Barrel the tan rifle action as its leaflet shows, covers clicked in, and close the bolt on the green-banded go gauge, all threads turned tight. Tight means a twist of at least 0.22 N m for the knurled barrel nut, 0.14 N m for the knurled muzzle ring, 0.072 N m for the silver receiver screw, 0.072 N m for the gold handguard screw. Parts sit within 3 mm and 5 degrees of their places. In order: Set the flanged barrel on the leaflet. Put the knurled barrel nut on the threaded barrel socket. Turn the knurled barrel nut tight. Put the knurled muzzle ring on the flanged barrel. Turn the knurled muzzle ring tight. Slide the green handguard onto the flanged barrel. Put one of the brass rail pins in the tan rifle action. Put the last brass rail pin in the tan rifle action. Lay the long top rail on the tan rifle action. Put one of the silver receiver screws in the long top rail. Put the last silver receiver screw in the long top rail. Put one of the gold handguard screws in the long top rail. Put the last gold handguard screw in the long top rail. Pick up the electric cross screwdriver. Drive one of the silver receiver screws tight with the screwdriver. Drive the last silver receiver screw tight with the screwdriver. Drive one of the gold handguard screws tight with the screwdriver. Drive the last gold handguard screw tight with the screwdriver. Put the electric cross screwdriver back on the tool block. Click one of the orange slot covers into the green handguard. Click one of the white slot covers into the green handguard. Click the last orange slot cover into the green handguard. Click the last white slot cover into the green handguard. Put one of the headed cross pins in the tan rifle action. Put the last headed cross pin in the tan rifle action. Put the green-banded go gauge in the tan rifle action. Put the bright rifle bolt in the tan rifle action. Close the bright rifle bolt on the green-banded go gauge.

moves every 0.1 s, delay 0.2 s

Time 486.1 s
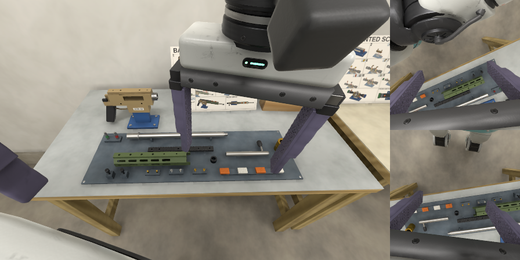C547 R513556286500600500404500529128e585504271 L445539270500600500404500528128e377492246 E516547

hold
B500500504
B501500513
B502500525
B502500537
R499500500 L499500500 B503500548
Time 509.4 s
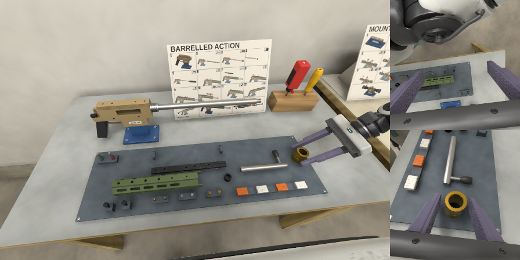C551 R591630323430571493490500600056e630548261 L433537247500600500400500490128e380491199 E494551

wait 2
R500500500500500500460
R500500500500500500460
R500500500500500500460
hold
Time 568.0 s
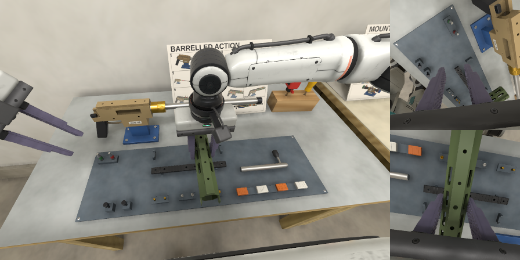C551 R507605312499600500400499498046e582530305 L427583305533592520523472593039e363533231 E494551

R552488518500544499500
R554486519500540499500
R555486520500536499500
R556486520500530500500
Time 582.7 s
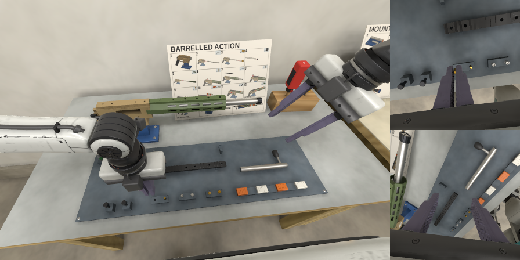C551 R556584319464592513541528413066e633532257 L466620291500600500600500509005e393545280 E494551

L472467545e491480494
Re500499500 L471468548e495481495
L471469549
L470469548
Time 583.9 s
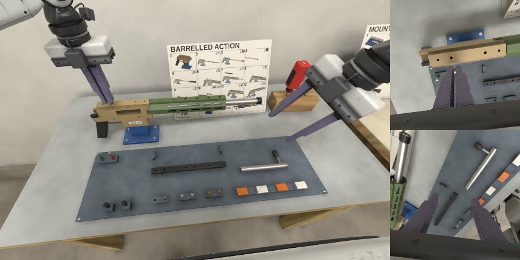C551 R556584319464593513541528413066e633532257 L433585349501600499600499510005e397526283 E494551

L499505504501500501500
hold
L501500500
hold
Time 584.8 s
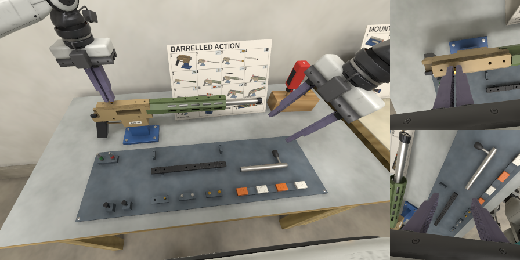C551 R556584319464592513541528413066e633532257 L432588351500600500600500509005e399528284 E494551

L501507500
L500505500
L500503500
hold
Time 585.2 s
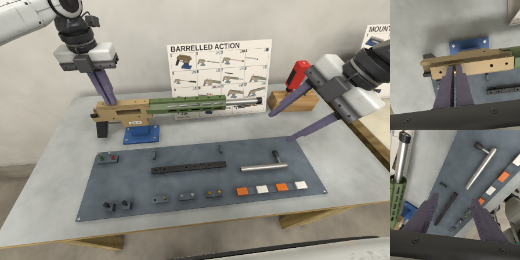C551 R556584319464593513541528413066e633532257 L432591351500600500599500510005e399529284 E494551

hold
L500501500500500500515
hold
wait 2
L500497500
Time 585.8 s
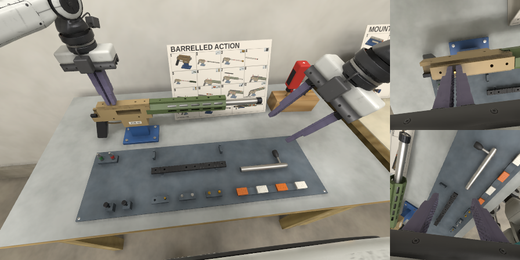C551 R556584319464592513541528413066e633532257 L432591351500600500599500510020e399529284 E494551

L501493499501499500500
L504490495501496500500
L508490488500492500500
L514494479499485499500
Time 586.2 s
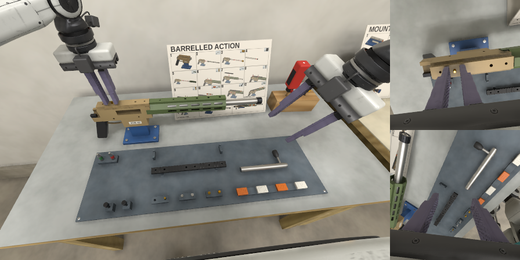C551 R556584319464593513541528413066e633532257 L432590351500600500599500511020e398529284 E494551

L521501470500479499500
L526509463500474500500e488499491
L530517458499470500500
L532521455499468500500
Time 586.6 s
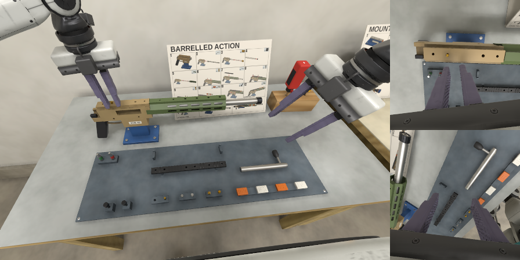C551 R556584319464592513541528413066e633532257 L438587342500600501595499532020e394528281 E494551

L532523454499467499500
L532524455499467499500
L532524455499468499500e505506504
Re500497499 L533524455499468499500
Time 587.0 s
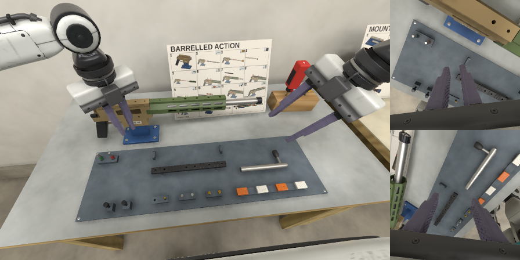C551 R556584319464592513541528413066e633532257 L454597320500600501565499576020e391531279 E494551

L532523456499468500500
L529525459499470500500
L526527463499473499500
L522527470499479499500
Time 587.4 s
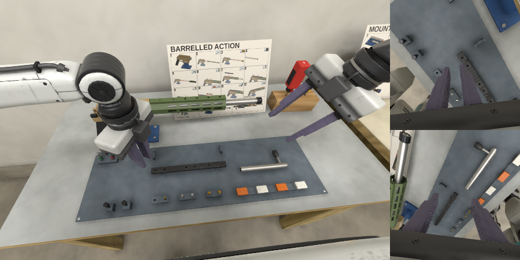C551 R556584319464592513541528413066e633531257 L466606303499600501528499596020e394533282 E494551

L516525478499484499500
L509521486500490500500
L504515494500495500500
L502509498
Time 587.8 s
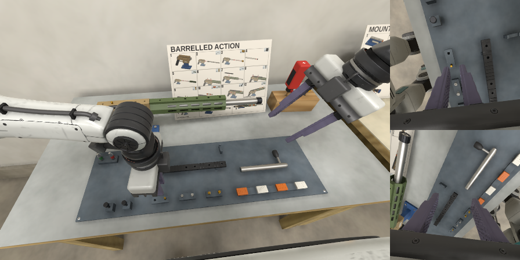C551 R556584319464593513541528413066e633531257 L475618289500600500495500600020e401540286 E494551

hold
hold
hold
hold
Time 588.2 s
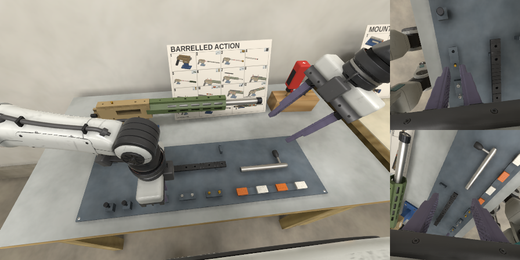C551 R556584319464593513541528413066e633531257 L477622288500600500490500600020e402543286 E494551

L500503500
L500507500
L500511500
L500515500
L500516500
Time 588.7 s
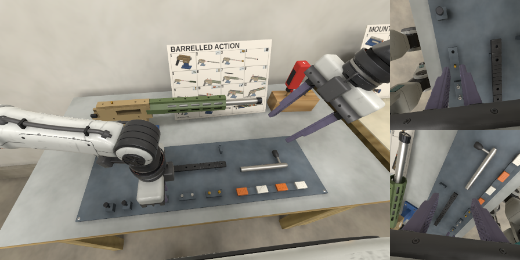C551 R556584319464593513541528413066e633531257 L477625288500600500490500600020e403544286 E494551

L500515501
L500511500
L500507500
hold
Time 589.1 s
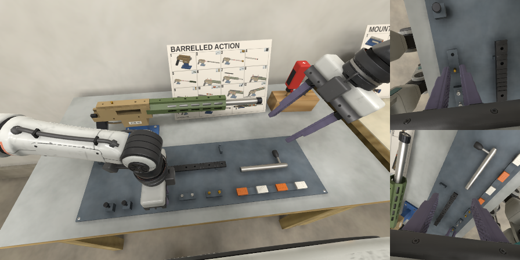C551 R556584319464593513541528413066e633531257 L477632288500600500490500600020e403549286 E494551

hold
L500500500500500500480
hold
hold
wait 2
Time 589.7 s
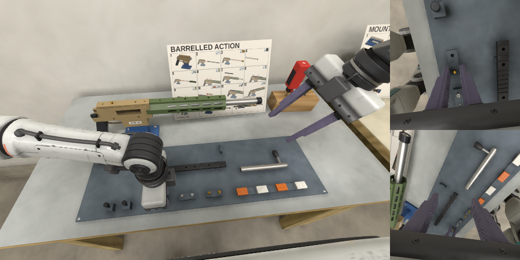C551 R556584319464593513541528413066e633531257 L477632288500600500490500600020e403549286 E494551

hold
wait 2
L500497500
L500493500
L499485501
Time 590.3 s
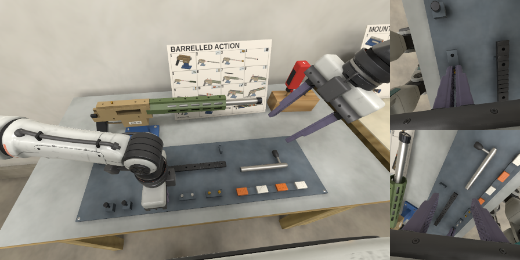C551 R556584319464593513541528413066e633531257 L477632288500600500490500600005e403549286 E494551

L498477505
L495470512
L492466520
L487465531
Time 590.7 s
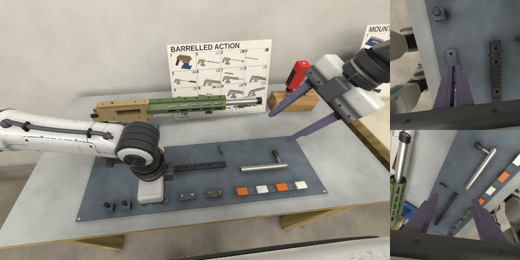C551 R556584319464592513541528413066e633531257 L476622290500600500490500600005e401544286 E494551

L483465540
Re500500500 L480466546e492479495
L479468549e496480497
L479468551
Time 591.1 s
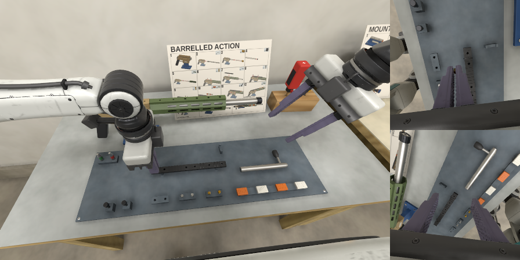C551 R556584319464593513541528413066e633531257 L469607307500600500490500600005e397535284 E494551

L479468550
L479468550
L479470550
L481476547
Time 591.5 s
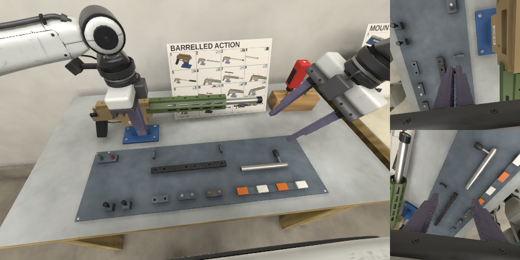C551 R556583319464593513541528413066e633531257 L460593327500600499490501600005e398529284 E494551

L483484544e519489509
L487494536
L491502527
L495508517
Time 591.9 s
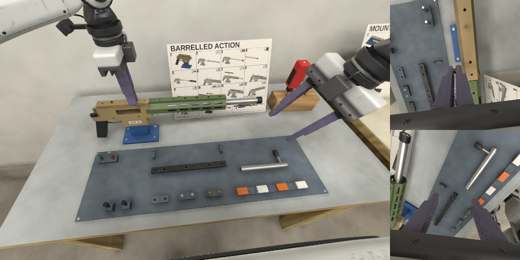C551 R556583319464593513541528413066e633531257 L452584346501600499490501600005e405525288 E494551

L498508509
L500505503
L500502501
hold
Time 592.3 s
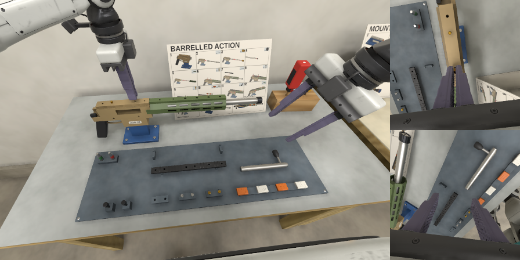C551 R556583319464593513541528413066e633531257 L451587353500600500490500600005e410526290 E494551

hold
L500502500
L500504500
L500506500
L500507500
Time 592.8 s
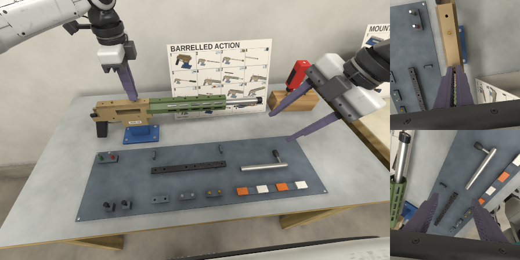C551 R556583319464593513541528413066e633531257 L451588353500600500490500600005e410526290 E494551

L500507500
L500505500
L501502500500500499500
hold
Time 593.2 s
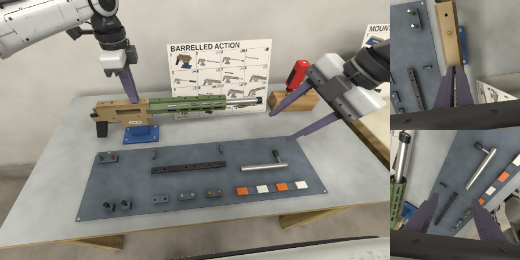C551 R556583319464593513541528413066e633531257 L451590353500600500490500600005e410528290 E494551

L500501500
hold
L500501500500500500515
hold
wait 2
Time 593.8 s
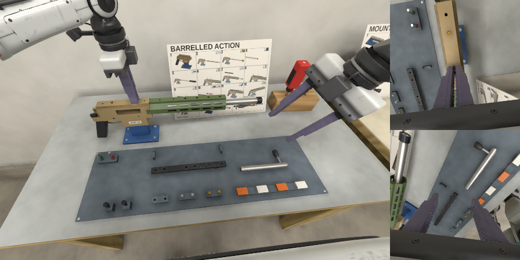C551 R556583319464592513541528413066e633531257 L451591353501600500490500600005e410528290 E494551

hold
hold
L500499500
L501495499
L503491497
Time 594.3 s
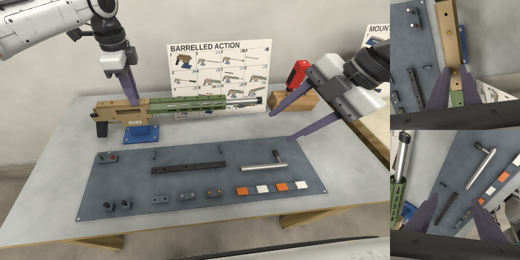C551 R556583319464593513541528413066e633531257 L451591353501600500490500600020e410528290 E494551

L508491491
L515495484500500500518
L524504476
L531514469e498503500
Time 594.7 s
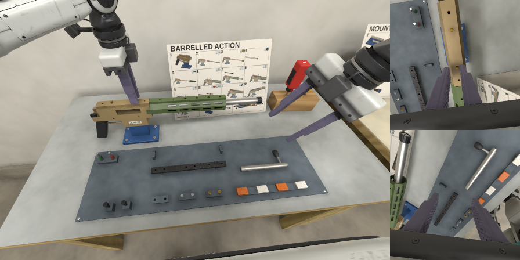C551 R556583319464593513541528413066e633531257 L453588350501600500490500600020e408527289 E494551

L536524464e500507501
L538530461e504511503
L538533461499500500500
L537532462
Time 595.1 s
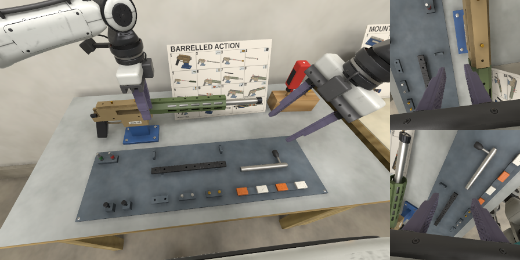C551 R556584319464593513541528413066e633531257 L468596336500600501490499600038e408530290 E494551

L535533465
L530534468
L523532475
L516528483
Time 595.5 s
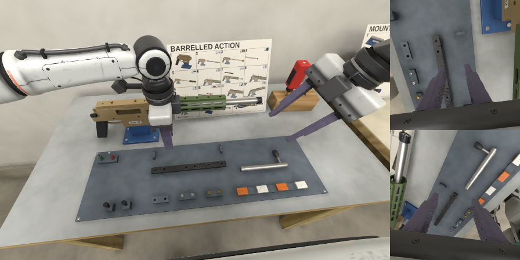C551 R556583319464593513541528413066e633531257 L482608321500600500490500600038e413535292 E494551

L509522491
L504515496
L501507499
hold
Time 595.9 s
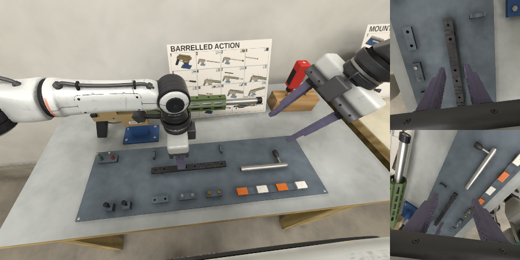C551 R556583319464593513541528413066e633531257 L489621313500600500490500600038e418542293 E494551

hold
L500503500
L500507500e500499500
L500511500
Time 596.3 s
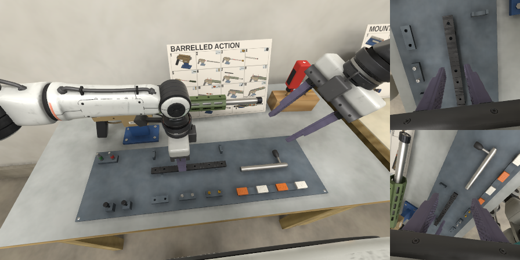C551 R556583319464593513541528413066e633531257 L489622313500600500490500600038e418543293 E494551

L501514501
L500516500
L500515500
L500511500
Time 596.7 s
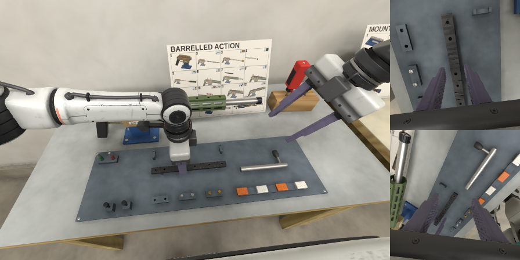C551 R556584319464593513541528413066e633531257 L490628313500600500490500600038e419545293 E494551

L500507500
hold
L500501500
L500500501501499500462
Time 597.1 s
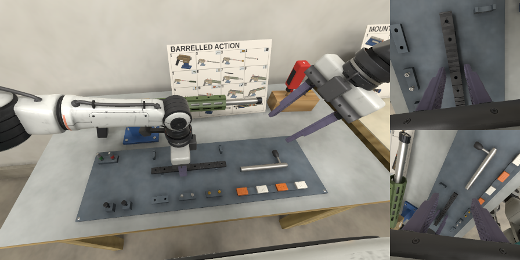C551 R556584319464593513541528413066e633531257 L490632313500600500490500600038e419548293 E494551

hold
L500500500500500500500
hold
hold
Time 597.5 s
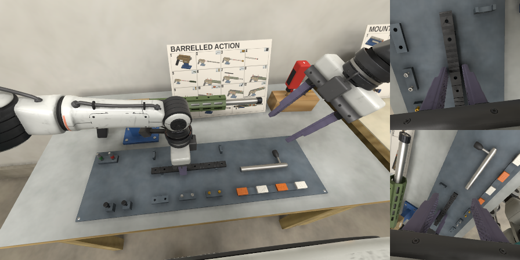C551 R556584319464593513541528413066e633531257 L490633313500600500490500599021e419548293 E494551

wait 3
L500496500
L499490500
L497481502
L494473505
